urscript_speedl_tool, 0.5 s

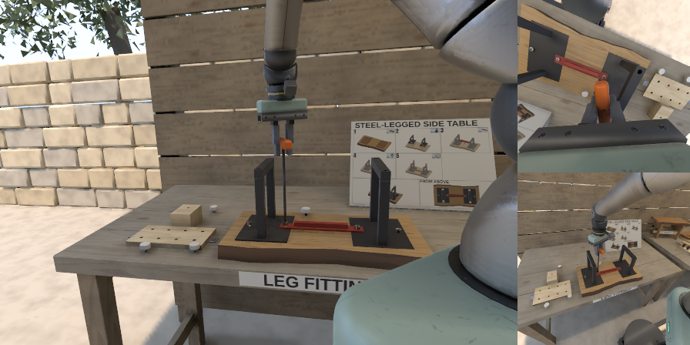R 54 123 777, 0 100 0, -97 0 -24, 19. Camera 355, -1 22 98, 100 4 0

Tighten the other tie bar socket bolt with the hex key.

speedl(in_tool([0.000, 0.002, -0.015, 0.00, 0.00, -0.23]), a=5)
rq_move(230)
